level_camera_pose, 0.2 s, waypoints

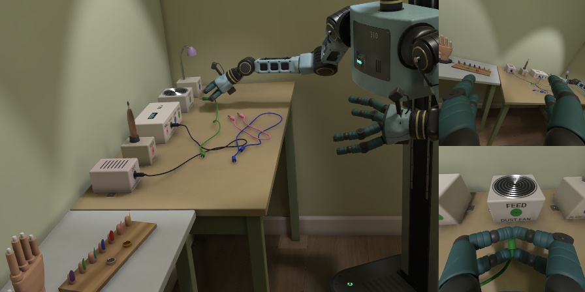R -134 678 2201, -82 53 20, 23 0 97, 0, tips 19 -4 110, 19 6 111, -19 10 109, -19 -9 109. L 233 457 1167, -88 7 47, 42 -32 85, 112, tips 19 66 131, 19 -66 131, -19 -66 131, -19 66 131. Base. Camera 1528, -4 38 93, 99 11 0
R466669800418553520523500597000t500500500i500500500m500500500r500500500 L558614542412507547542468585112t500500500i500500500m500500500r500500500 B500500500

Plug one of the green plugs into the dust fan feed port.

R466670801418553520523500597000t500505496i500491493m500493495r500507495
